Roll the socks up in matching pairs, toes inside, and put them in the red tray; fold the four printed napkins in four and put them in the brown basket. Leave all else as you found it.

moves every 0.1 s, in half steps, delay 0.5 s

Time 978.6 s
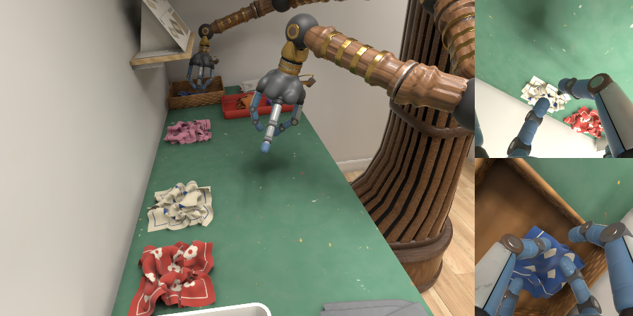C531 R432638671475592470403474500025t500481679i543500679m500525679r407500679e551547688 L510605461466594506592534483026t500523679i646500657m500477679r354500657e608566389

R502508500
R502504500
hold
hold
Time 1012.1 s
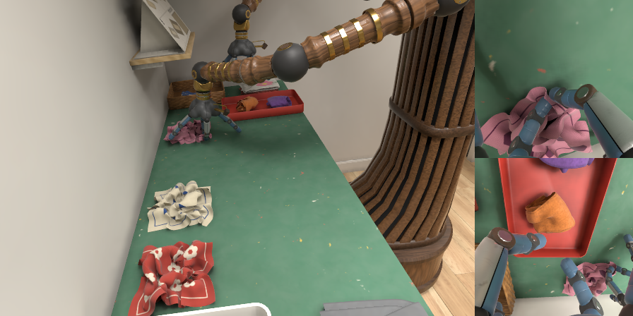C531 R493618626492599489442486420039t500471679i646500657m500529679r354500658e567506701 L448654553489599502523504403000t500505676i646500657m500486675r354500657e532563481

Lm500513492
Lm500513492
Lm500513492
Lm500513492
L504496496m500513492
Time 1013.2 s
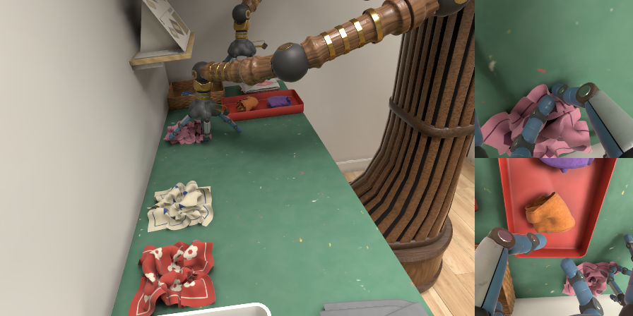C531 R493618626492599489442486420039t500471679i646500657m500529679r354500658e567506701 L448654552489599502523504403000t500510679i646500657m500492673r354500657e532563480

hold
hold
Lm500513491
hold
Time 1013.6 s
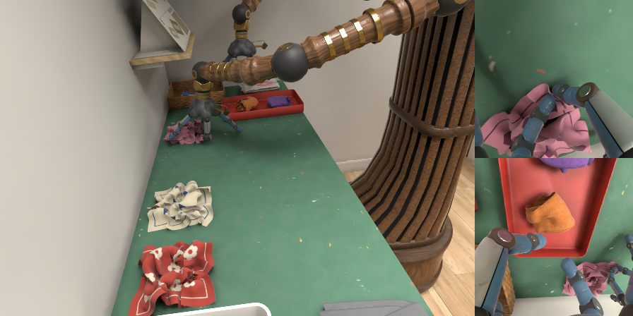C531 R493618626492599489442486420039t500471679i646500657m500529679r354500658e567506701 L448654552489599502523504403000t500511679i646500657m500493672r354500657e532563481

Lm500514490
hold
hold
hold
hold
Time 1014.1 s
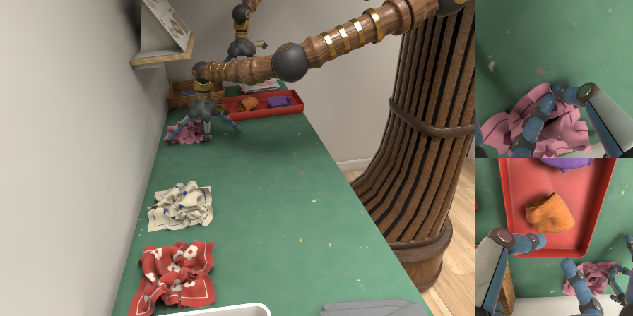C531 R493618626492599489442486420039t500471679i646500657m500529679r354500658e567506701 L448654552489599502523504403000t500511680i646500657m500494672r354500657e532563481

hold
L513492485500498502500
L522488471502498502500
L524486464504498504500e507496447
L524486464504496504500e509496449
L524484464
L524486466504498502500
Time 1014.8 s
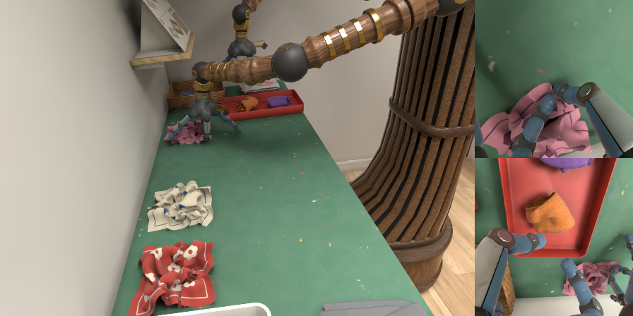C531 R493618626492599489442486420039t500471679i646500657m500529679r354500658e567506701 L449654551488599502523504403000t500512680i646500657m500495672r354500657e532563478

L524486466504498502500
R498498496 L524486466502496502500
R483506487502496504500 L518490473502496500500
R468516476502492506500 L515494479504498498500
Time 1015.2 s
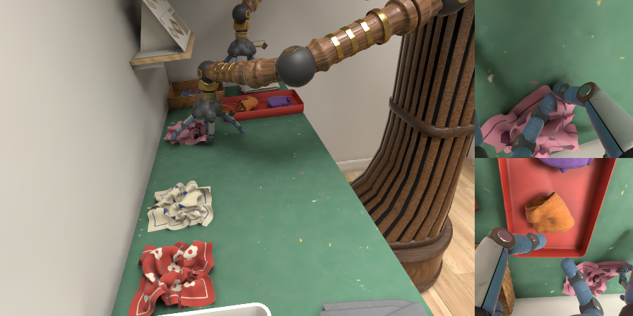C531 R493618626492599489442486420039t500471679i646500657m500529679r354500658e567506701 L454651544485599504525507404000t500512680i646500657m500495672r354500657e534563465

R460522470502490508500 L511496479504498496500
R460522470502492508500 L511496481
R460520472503492510500e462520472 L513496481502498498500
R460520472503492510500e462518470 L513496481502496498500
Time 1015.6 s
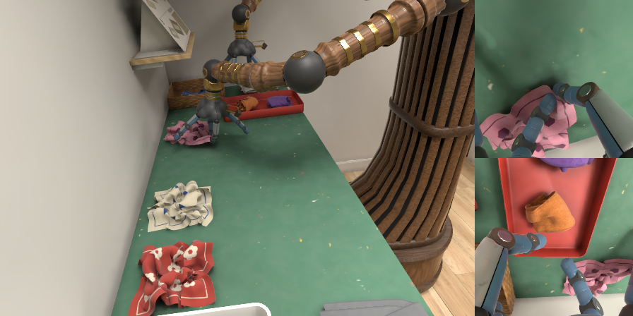C531 R491618625491599489443486419039t500471679i646500657m500529679r354500658e566507700 L458648537484598506527510404000t500512680i646500657m500495672r354500657e538564455

R462520472502492508500e462520468 L513496481502498498500
R462520472503490510500e466526472 L513496481502498496500
R460518470503490510500e466526470 L513496479
R460520472503492510500 L511496483502498498500
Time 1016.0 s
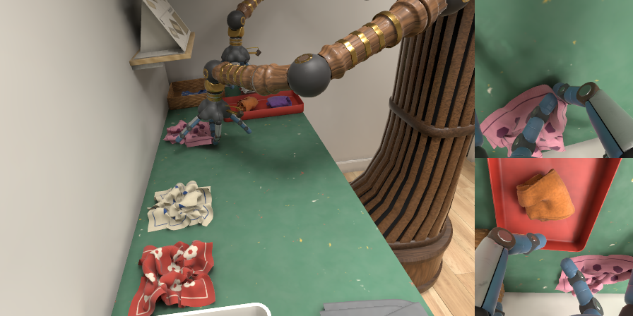C531 R481624619487599490450485415039t500471679i646500657m500529679r354500658e558512695 L460648533485599507529511405000t500512680i646500657m500495672r354500657e540565450

R462524470502492508500 L507498490e504498494
R464526468502490506500
R466528468504490506500
R466528468504490506500 L504498498
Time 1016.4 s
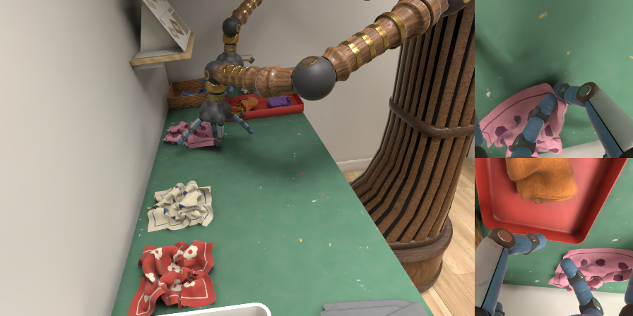C531 R472629613482598491457483411039t500471679i646500657m500529679r354500658e551516689 L463647529487599508531512406000t500512680i646500657m500495672r354500657e542565446

R464526466502488506500
R464528466502488506500e467526456
R464528468504490506500e467526454
R468524470504492506500e473532460
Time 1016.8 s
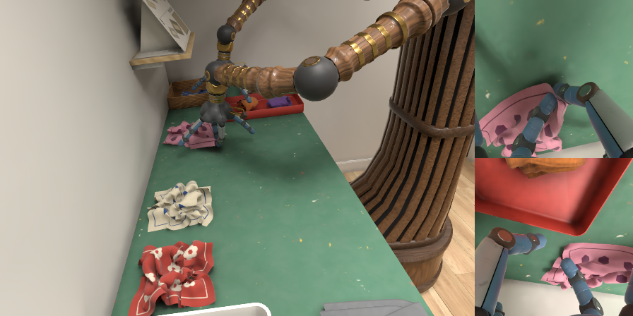C531 R463635607478597491464484408039t500471679i646500657m500529679r354500658e544522682 L464647528488599509532512406000t500512680i646500657m500495672r354500657e542565445

R483514481502494504500e484520475
hold
L502496500
hold
